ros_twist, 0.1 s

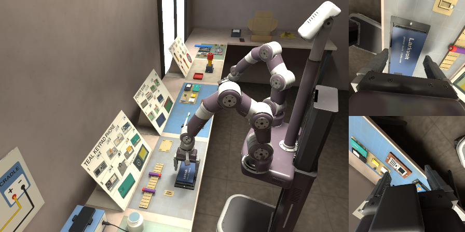R 402 -376 945, 35 -19 -91, -82 41 -40, 94. L 372 290 855, 2 -1 -100, 96 26 2, 94. Base. Camera -9 1114 1795, 39 -73 -56, -89 -46 -2

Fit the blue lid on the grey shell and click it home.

right_twist: {linear: {x: 0.000, y: 0.000, z: 0.000}, angular: {x: 0.00, y: 0.00, z: 0.00}}
right_gripper: {position: 0.094}
left_twist: {linear: {x: -0.018, y: 0.191, z: 0.101}, angular: {x: 0.17, y: -0.42, z: 0.42}}
left_gripper: {position: 0.094}
cmd_vel: {linear: {x: 0.000, y: 0.000}, angular: {z: 0.00}}
